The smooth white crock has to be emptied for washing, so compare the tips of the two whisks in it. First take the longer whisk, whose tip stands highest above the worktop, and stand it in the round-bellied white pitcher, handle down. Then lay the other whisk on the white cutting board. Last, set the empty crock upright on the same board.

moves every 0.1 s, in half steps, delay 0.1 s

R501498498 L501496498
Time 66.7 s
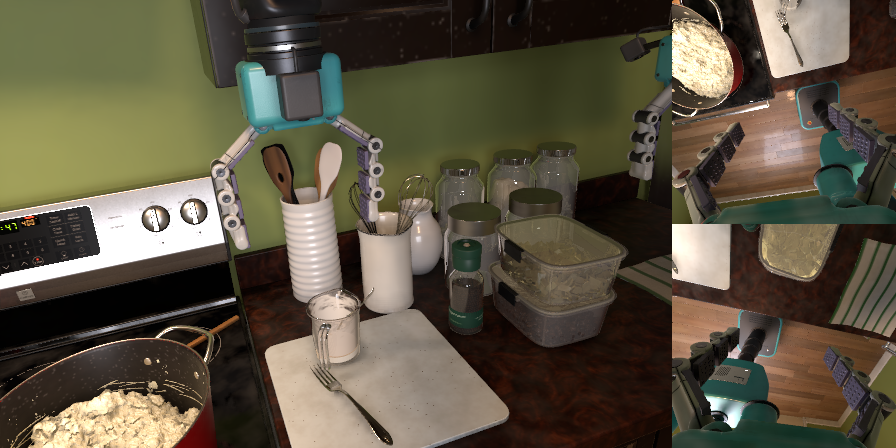C522 R605553398500600500596500530116e635467297 L489546359500600500596500529116e547467270

L509500512503502502500
L518506533509504504495
L534516562517508510500
L547522592527510515496
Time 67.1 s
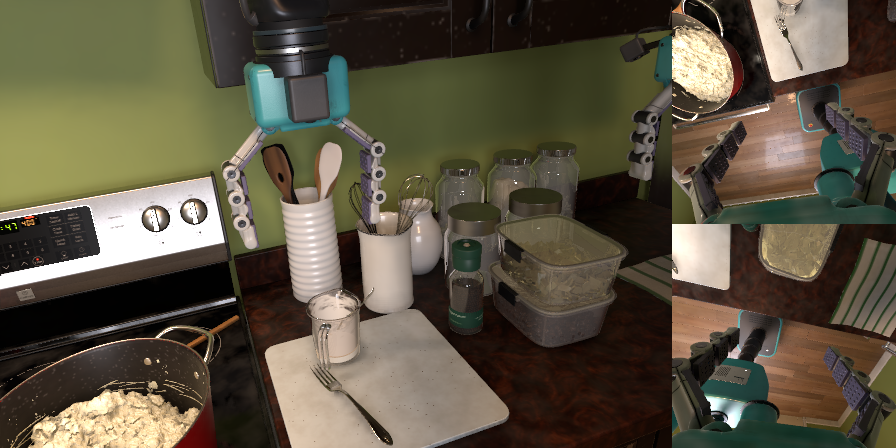C522 R605553398500600500596500530116e635467297 L491547362498600503596501528111e547467270

L559528616533514519500
L565530628537516520495
L569530633539516521500
L570528634540516520496
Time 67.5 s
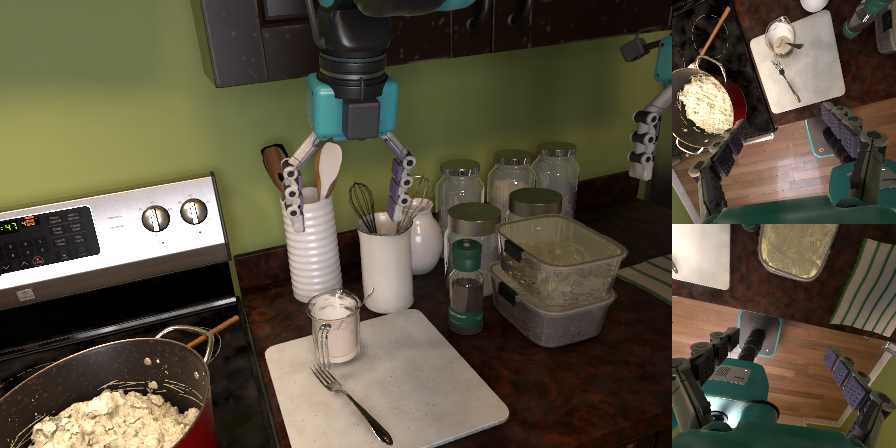C522 R605553398500600500596500530116e635467297 L502554386487596524598509520102e548468273

L571528637540516520500
L572526635540516520496
L573526636542518521500
L573524636542518521495
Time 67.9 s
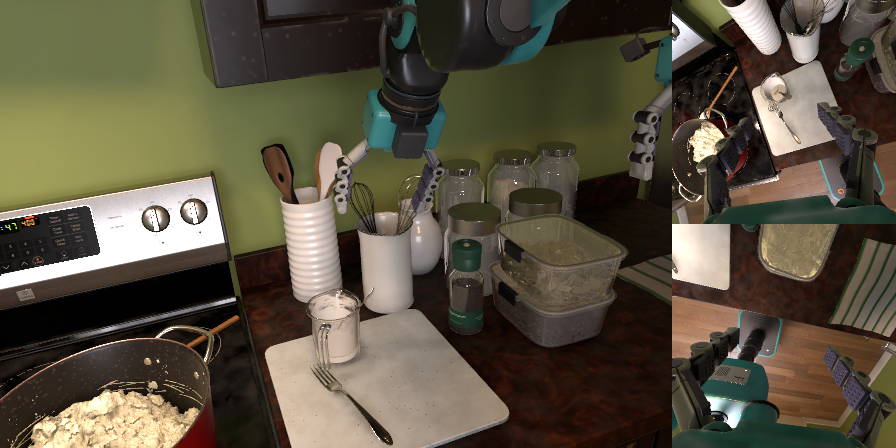C522 R605553398500600500596500530116e635467297 L514559410478586547598517513094e548469282

L573524636541518518500
L573524633541518518500
L570524631539518519500
L565526628537516517500
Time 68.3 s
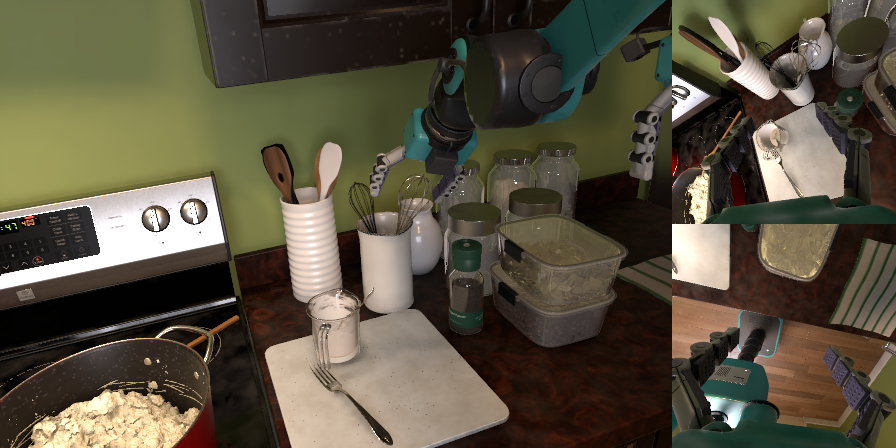C522 R606553398500600500596500530116e635467297 L526564434475569568596526508089e549474297

L551526612531514515500
L535526591523510509500
L519518559514506505500
hold
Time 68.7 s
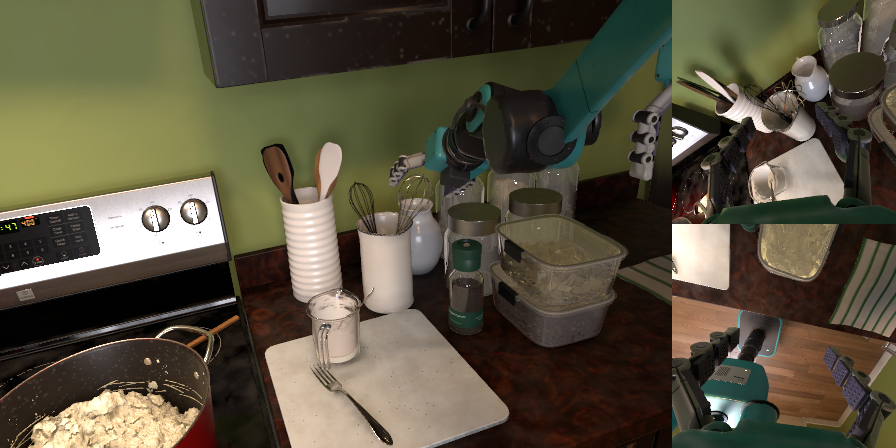C522 R606553398500600500596500530116e635467297 L533569452475557579594532507089e551481311

L501500506
L498496499502502501500
hold
hold
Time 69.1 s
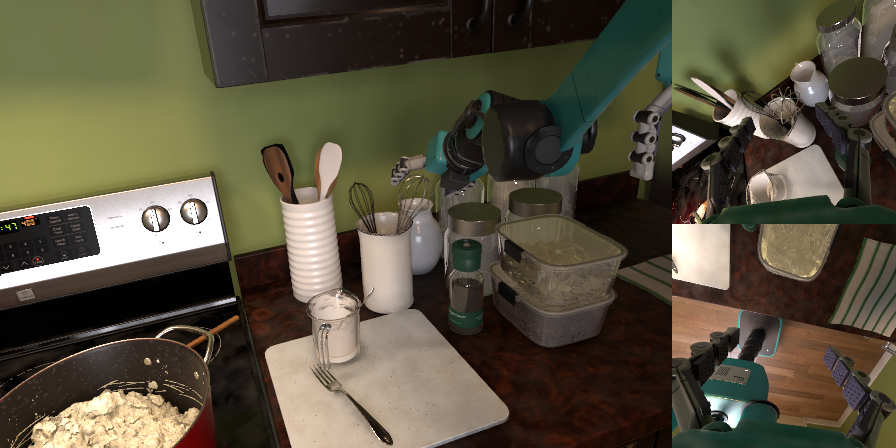C522 R606553398500600500596500530116e635467297 L533569453476555580594533506089e551482313

hold
R500496497
hold
L499492494
hold
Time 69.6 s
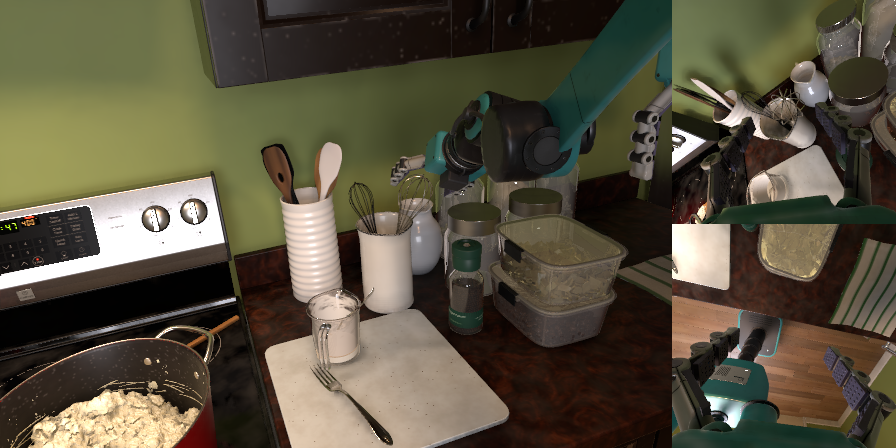C522 R606553398500600500596500530116e635467297 L533569453476555580594533506089e551482313

hold
hold
L498508513
L496520529
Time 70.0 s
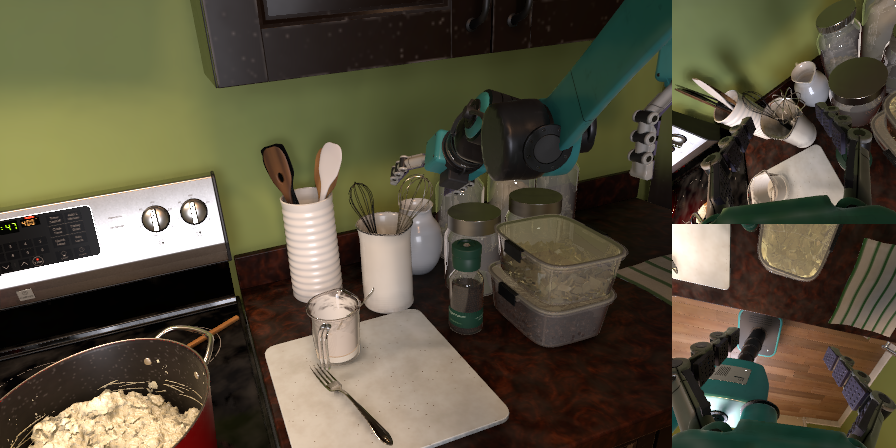C522 R606553398500600500596500530116e635467297 L533569453476555580594533506089e551482313

L492530544
L489532549
L488528543
L490520530
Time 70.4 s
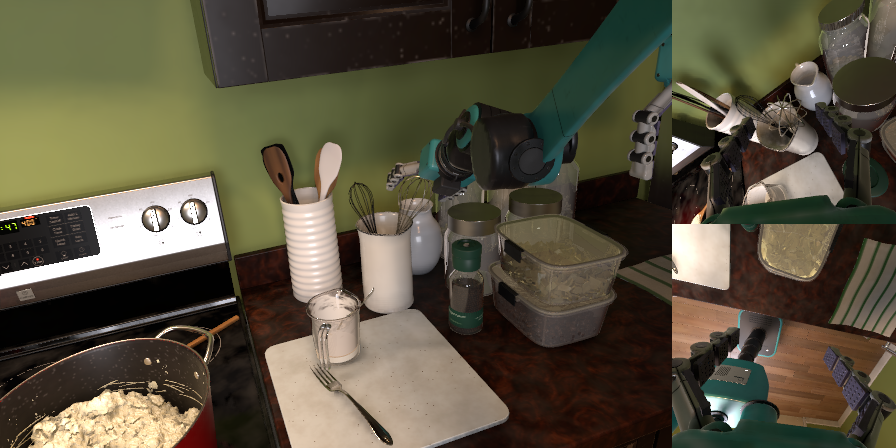C522 R606553398500600500596500530116e635467297 L531575462476555580594533506089e550488321

L494510515502500501500
hold
hold
L500496497500500500460
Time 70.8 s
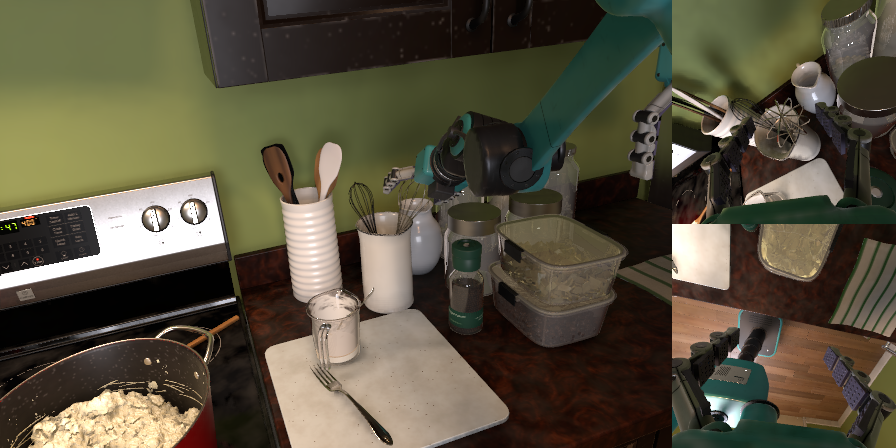C522 R606553398500600500596500530116e635467297 L531577464475555580594533506089e550490323

L500496497500500500460
L500496497500500500460
L500496497500500500460
L500496497500500500460
L498498499500500500490
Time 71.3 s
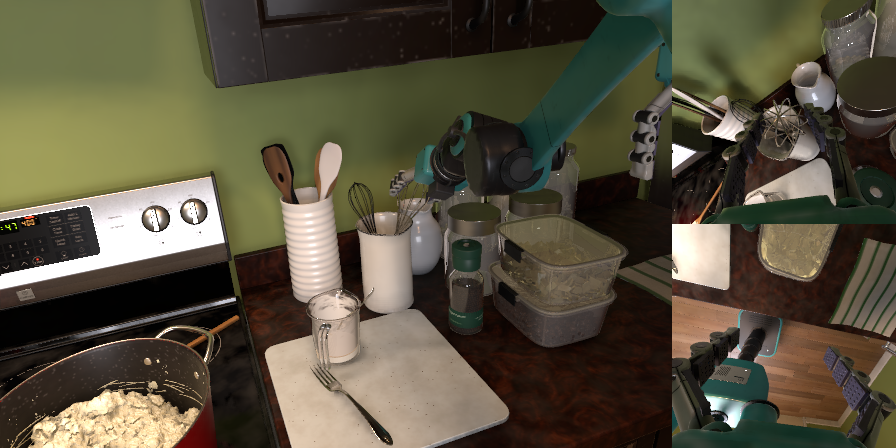C522 R606553398500600500596500530116e635467297 L531577464475555580594533506059e550490323

L498498499500500500490
L500498497500500500490
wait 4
L502476491503500500500
L506452485507500498500
L510422473512498497500
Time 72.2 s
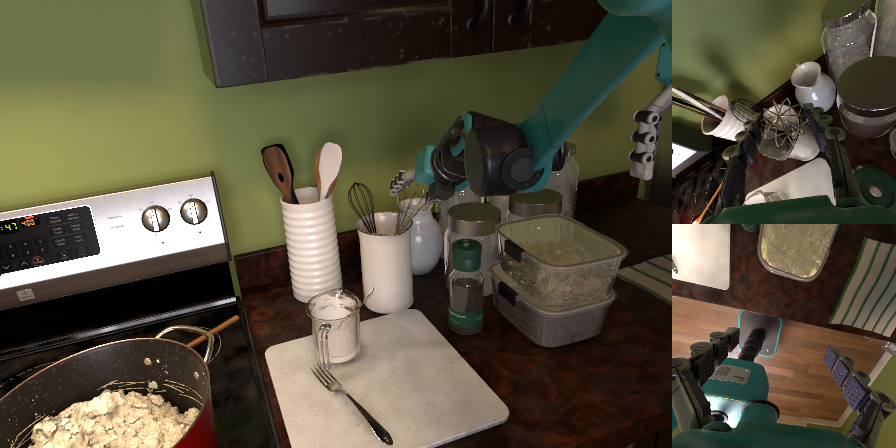C522 R606553398500600500596500530116e635467297 L531575463475554580594533506059e550489321

L515400463518498496500
L516386457522498497500
L515380456522500497500
L515378456522500497500
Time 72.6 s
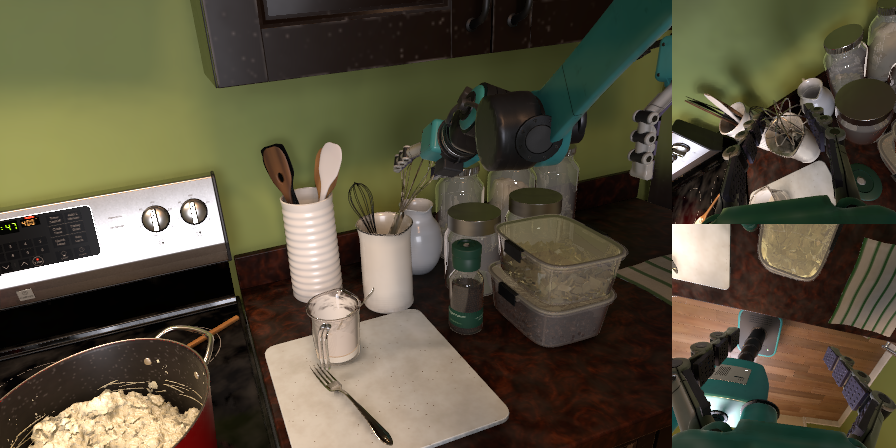C522 R606553398500600500596500530116e635467297 L533558457476547585595530510059e551480309

L514380458521500498500
L513392465521500498500
L512408474520502497500
L511430486518502496500
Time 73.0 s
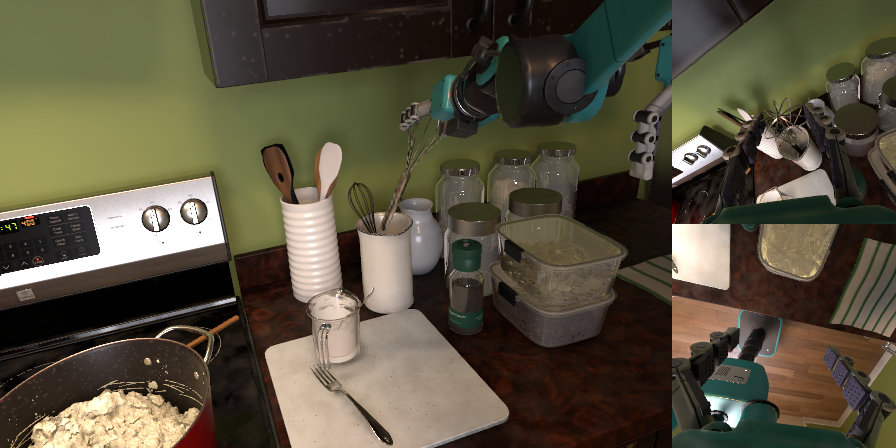C522 R606553398500600500596500530116e635467297 L536539451477537590595527514059e551473296

L511450498516504495500
L512470514516504492500
L513488527514504488500
L515506541512502484500
